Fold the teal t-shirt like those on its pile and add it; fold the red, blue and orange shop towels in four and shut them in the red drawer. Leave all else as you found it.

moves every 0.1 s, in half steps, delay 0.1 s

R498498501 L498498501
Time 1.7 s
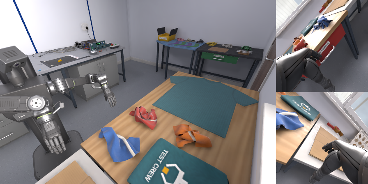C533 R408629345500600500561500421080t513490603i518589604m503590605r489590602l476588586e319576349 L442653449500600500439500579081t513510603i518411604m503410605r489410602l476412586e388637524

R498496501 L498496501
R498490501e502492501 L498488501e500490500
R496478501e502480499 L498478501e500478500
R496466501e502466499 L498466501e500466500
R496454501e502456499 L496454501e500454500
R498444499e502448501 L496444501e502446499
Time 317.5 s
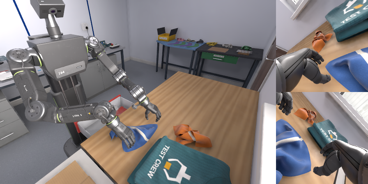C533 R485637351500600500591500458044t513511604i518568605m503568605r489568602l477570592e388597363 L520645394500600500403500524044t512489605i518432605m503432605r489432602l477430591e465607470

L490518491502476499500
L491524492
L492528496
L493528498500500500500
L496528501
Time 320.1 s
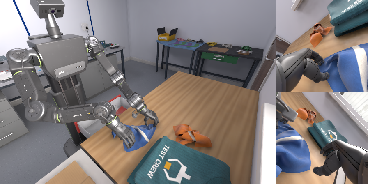C533 R484637351500600500591500458044t513511604i518568605m503568605r489568602l477570592e388597363 L518655392500600500401500512033t513484605i518439605m503439605r489438602l477436591e461608464

Lt500496500i500502500m500501500r500505500l500505500
Lt501487498i500506499m500503499r500507500l500506500
Lt501481496i500509498m500504499
Lt501482495i500509498m500505499r500504500l500503500
Lt501488496i500508498m500505499r500503500l500503500
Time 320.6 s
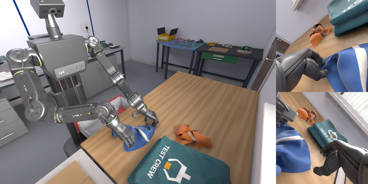C533 R485637351500600500591500458044t513511604i518568605m503568605r489568602l477570592e388597363 L518655392500600500401500512011t513468601i518446604m503442604r489444602l477442592e461608464

R497498503 Lt500496499i500504500r500503500l500504500
Lt500497500i500504500m500503500r500503500l500504500
Lt500498500r500503500l500503500
Lt500495499i500505499m500503500r500503500l500503500
Lt500496499m500503500r500503500l500503500
Lt500494498i500505498m500503500
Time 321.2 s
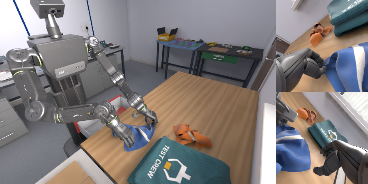C533 R484637351500600500591500458044t513511604i518568605m503568605r489568602l477570592e388597363 L518655392500600500401500512002t514464601i518450604m503448604r489449602l477448592e461608464

Lt500493498i499506498m500503500r500503500l500502500
Li499507498
Lm500503499l500502500
Lt501492497r500502500
Li500508498m500503499
Ll500501500
Lm500503499r501502500
Lt501491496i500508497m500504499l500501500
Li500509497l500501500
hold
Ll500501500
Lt500490496
Lr500501500
hold
Li499509497
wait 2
L503492503500512500500m501504499
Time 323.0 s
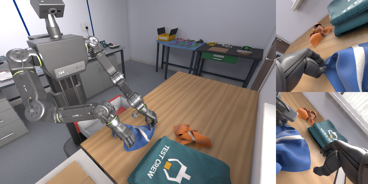C533 R484637351500600500591500458044t513511604i518568605m503568605r489568602l477570592e388597363 L518655392500600500401500512000t514464602i518451605m503451605r490455603l477454592e461608464

L505482503500522500500
L507474505500532500500r500501499e524496529
L507470505500534500500t500489496l500501500
L507472505500536500500
L507474505500536500500i499509497r500501500
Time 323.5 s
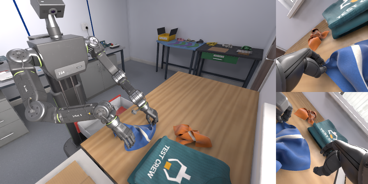C533 R485637351500600500591500458044t513511604i518568605m503568605r489568602l477570592e388598363 L519651393500600500404500529000t514464602i518451605m504452605r490456602l477454592e464608468

L508478504498536501500t500489495m500504498
L507478505498538501500i499510496
L505480503498538501500l500501500
L503482503500540500500
L503484503500540500500
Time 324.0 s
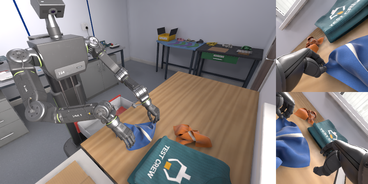C533 R485637351500600500591500458044t513511604i518568605m503568605r489568602l477570592e388598363 L521647393500600500416500554000t514464602i517451605m504452605r490457602l477455592e468606474

L503486503499538498500
L503490503499526498500
hold
hold
hold
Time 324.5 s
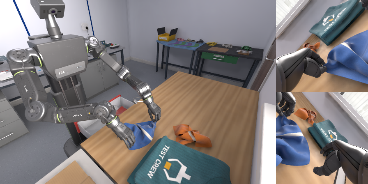C533 R485637352500600500591500458044t513511604i518568605m503568605r489568602l477570592e388598363 L522645394501600500429500570000t514464602i517451605m504452605r490457602l477455592e471605477

hold
R499502506500510500500 L498498501500506500500
R502506512500522500500 L498498501500510500500
R503508516500530500500 L498498501500514500500
R501510517500532500500 L498498501500516500500
R503510519499532498500e518504522 L498498501500516500500
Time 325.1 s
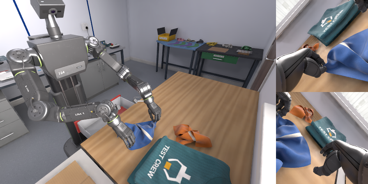C533 R485639354500600500584500445044t513511604i518568605m503568605r489568602l477570592e390599366 L522645394500600500434500575000t514464602i517451605m504452605r490457602l477455592e471604478

R501510517499534498500 L497498500500516500500
R504508517499534498500 L497498500500516500500
R503508516500534500500 L498498501500516500500
R503508519500532500500 L498498501498516501500
R501510517500532500500 L498498501498516501500
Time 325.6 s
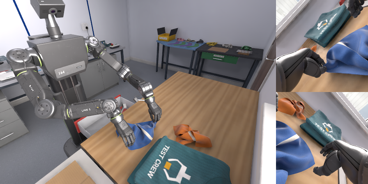C533 R486641357500600500568500426044t513511604i518568605m503568605r489568602l477570592e393600371 L522645393500600500443500583000t514464602i517451605m504452605r490457602l477455592e473603478

R503510519500532500500 L498498501500516500500
R501510517498534501500 L498498501500516500500
R503508519498532501500e530490527 L497498500500516500500
R504508520500532500500e534466506 L496498501500516500500
R504508520500532500500e540434480 L496498501500516500500
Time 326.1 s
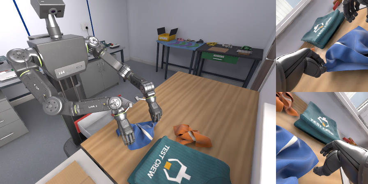C533 R487643360500600500550500414044t513511604i518568605m503568605r489568602l477570592e398600376 L522645393500600500453500588000t515464602i517451605m504452605r490457602l477455592e473602479

R500508513500532500500e543424477 L498498501500516500500
R497506503500524500500e533444486
hold
hold
hold
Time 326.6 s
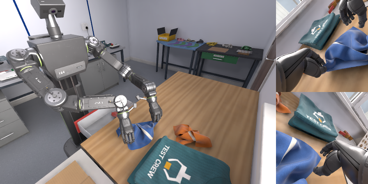C533 R488645363500600500535500406044t513511604i518568605m503568605r489568602l477570592e404589373 L522645394500600500460500592000t515464602i517451605m504452605r490457602l477455592e474601479

hold
hold
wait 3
R498512501
R501526504
R501534504
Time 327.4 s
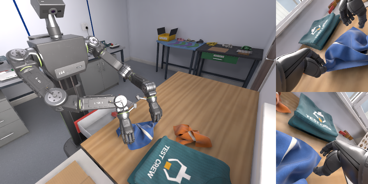C533 R488646363500600500535500406044t513511604i518568605m503568605r489568602l477570592e404589373 L522645394500600500460500592000t515464602i517451605m504452605r490457602l477455592e474601479

R501534504e512502521
R500532503e511498517
R498528501e512496514
R497522500e510496512
R497516500e509496511
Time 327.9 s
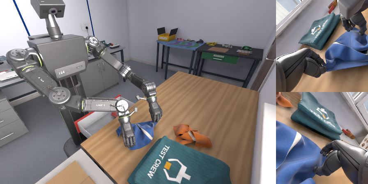C533 R489654363500600500535500406044t513511604i518568605m503568605r489568602l477570592e407590377 L522645394500600500460500592000t515464602i517451605m504452605r490457602l477455592e474601479

R497510500
hold
L497498500
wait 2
Rt500504500i500498500m500499500r500496500l500496500
Rt501511499i500495500m500498500r500495500l500494500
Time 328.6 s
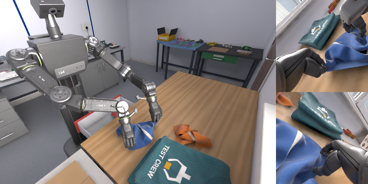C533 R489655363500600500535500406044t512511604i518568605m503567605r489568602l477570592e407589378 L522645394500600500460500592000t515464602i517451605m504452605r490457602l477455592e474601478

Rt501518497i500491499m500496499
Rt501519497i500491499m500495500r500497500l500496500
Rt501514497i500491499m500494500r500496500l500496500
Rt500504499i500495499m500495500r500495500l500495500
Rt500499501i500498500
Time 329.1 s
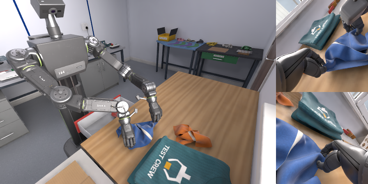C533 R489655363500600500535500406015t514532601i518557604m503561604r489560602l477562592e407589378 L522645393500600500460500592000t515464602i517451605m504452605r490457602l477455592e474601478

Rt499492502i500502501m500500501r501500500l500500499
Rt499488503i500505501m500502501r500503500l500504500
Rt499488502i500506501r500504500
Rt500491501i500506501m500502501
Rt500492501
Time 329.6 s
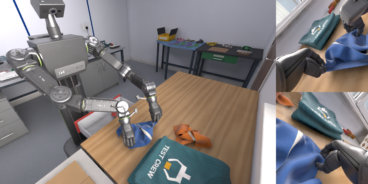C533 R489655363500600500535500406026t512521604i518560605m503561604r489561602l477563592e407589378 L522645394500600500460500592000t515464602i517451605m504452605r490457602l477455592e474601478

Rt500496501i500501501m500500501r500499500l500499500
Rt500500501m500501501r500498500
Rt501509499i500496500m500499500r500494500l500495500
Rt501517496i500492498m500496499l500494500
Rt502519495i500490498m500495499r500495500
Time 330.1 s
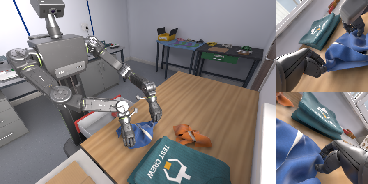C533 R489655363500600500535500406025t513522604i518559605m503560605r489558602l476560592e407589378 L522645394500600500460500592000t515464602i517451605m504452605r490457602l477455592e474601478

Rt501514496i500492498m500495499r500497500l500496500
Ri500495499m500496500r500497500
Ri500496499m500497500r500497500l500497500
Rm500497500r500497500l501497500
Rt500504499i500496499m500497500r500497500l501497500
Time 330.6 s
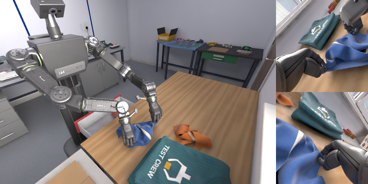C533 R489655363500600500535500406001t514538600i518550603m503553604r489552602l477554592e407589378 L522645394500600500460500592000t515464602i517451605m504452605r490457602l477455592e474601478

hold
Ri500495499m500498500r500498500l500498500
Rt500505499m500498500r500498500l500498500
Rt500505498i499494499
Rt500506498m500498500l500498500
Ri500493498m500498500r500498500
Ri500493498m500498500
Rt500507497i500492498m500498499r500498500l500499500
Rm500498499l500499500
Rt500508497
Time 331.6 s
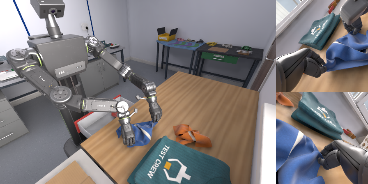C533 R489655363500600500535500406000t514538601i518550605m503548603r489546602l477548592e407589378 L522645394500600500460500592000t515464602i517451605m504452605r490457602l477455592e474601478

Rm500498500r500499500l500499500
hold
Rl500499500
Rt500509496i499491497m501498499
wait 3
R492492494497492500500 L497496503499496498500
R488482486497484500500 L497494505497492497500
R487472482496476498500 L498490507495488497500
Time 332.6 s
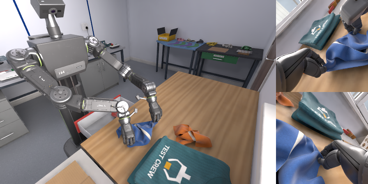C533 R489655363500600499537499407000t514538601i517550605m504548604r489546602l477547592e406589375 L522645394500600499459501591000t515464602i517451605m504452605r490457602l477455592e474601479

R486466480495474497500r500499500l500499500 L496486508495486497500
R487464482495474497500 L498482507495486497500
R489462481495474497500 L499480508495486497500
R492462481497474497500 L501480507495486497500
R492460481497474497500 L501478507495486497500
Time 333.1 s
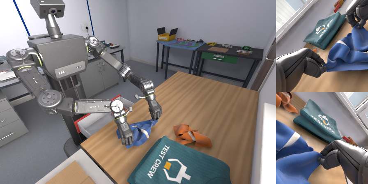C533 R487647359503600496554495416000t514538601i517550605m504547604r489545602l477546592e399587365 L522642395503600496450505587000t515464602i517451605m504452605r490457602l477455592e473603483

R493458482495474497500 L499476506496486498500
R493458485495476497500e478476464 L499474506495486497500
R493456485492478494500 L499472506493488495500
R494454487492482491500 L502468506491490492500
R494450487490484488500 L502464506488490489500
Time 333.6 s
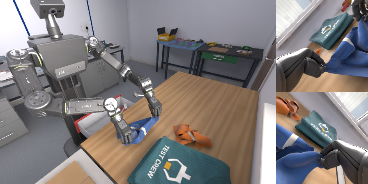C533 R486639355507599492568489427000t514538601i517550605m504547604r489545602l477546592e393583357 L523637396506599492442510581000t514464602i517451605m504452605r490457602l477455592e473604485

R494448487490486488500 L502458506488490489500
R494448487490486488500 L502454506487492490500
R497446487490488488500 L504450505487492490500e504496515
R497444487490488488500 L505448503485492489500
R498444488490486488500 L505446503487492487500
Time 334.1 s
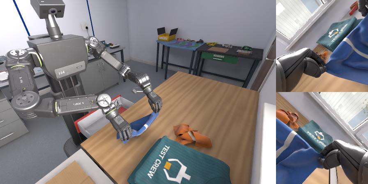C533 R486628352517598486573478436000t514538601i517550605m504547604r489545602l477546592e388579351 L524627397514598483438522575000t514464602i517451605m504452605r490457602l477455592e473604489

R498444488490486488500 L504444502488492489500
R498444488488486486500e481476480 L504444502488490489500
R499442490488486486500 L503444500487490490500
R501444492490486488500 L503446500487492490500
R504444492491490486500 L503446497488494489500
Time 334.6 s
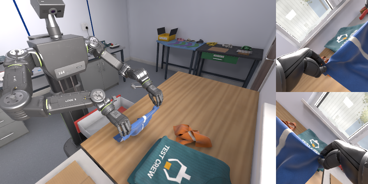C533 R486617349527594481576467444000t514538601i517550605m504547604r489545602l477546592e384576348 L526617397522595476436533569000t514464602i517451605m504452605r490457602l477455592e473604490

R504446492493496488500 L503446497490498491500
R505446493493500488500 L505448496490498491500
R505446491494500489500 L506446495490500491500
R506444492494500489500 L506446495491500489500
R506446492494500489500e502480496 L508446494491500489500
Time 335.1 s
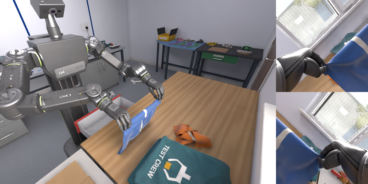C533 R488606347536590476575457450000t514538601i517550605m504547604r489545602l477546592e382572346 L527606396530591470436542565000t514464602i517451605m504452605r490457602l477455592e474603490

R506446492491500489500e502480496 L508446494490500491500
R508446491491500489500e506480498 L509446492490500491500
R508446491493500488500e503484497 L509446492491500492500
R508446491493500488500 L511444491492500491500
R508446491493500488500 L511444491492500491500
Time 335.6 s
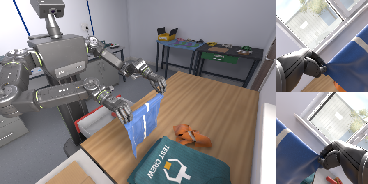C533 R490594345542586472572449452000t514538601i517550605m504547604r489545602l477546592e382568345 L530594394536586463440551561000t514464602i517451605m504452605r490457602l477455592e476601488

R508448491494500489500 L511446491491500492500
R505464493 L506462495492500494500
hold
R498492501499500498500
R498496501
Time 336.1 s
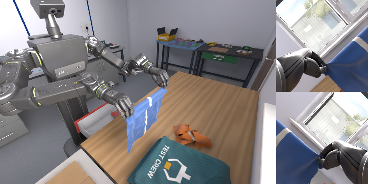C533 R492585343548582469568443454000t514538601i517550605m504547604r489545602l477546592e382566344 L532585392540582459443557558000t514464602i517451605m504452605r490457602l477455592e477598485

hold
hold
hold
hold
hold
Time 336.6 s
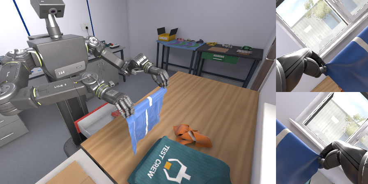C533 R492585343548582468568443455000t514538601i517550605m504547604r489545602l477546592e382566344 L532585392540582459443558558000t514464602i517451605m504452605r490457602l477455592e477598486

hold
hold
hold
hold
hold
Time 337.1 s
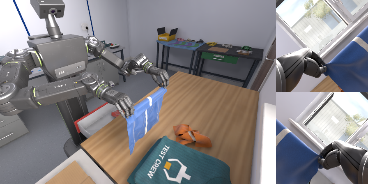C533 R492585343548582468568443455000t514538601i517550605m504547604r489545602l477546592e382566344 L532585392540582459443557558000t514464602i517451605m504452605r490457602l477455592e477599486

hold
hold
hold
hold
hold
